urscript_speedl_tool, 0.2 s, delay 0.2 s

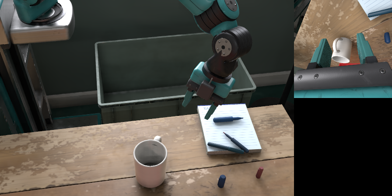R 125 611 593, -30 95 -7, 84 23 -49, 53. Camera 743, -1 70 71, 100 1 0

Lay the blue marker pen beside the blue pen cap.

speedl(in_tool([0.229, 0.070, 0.039, -0.05, 0.28, 1.37]), a=5)
rq_move(123)
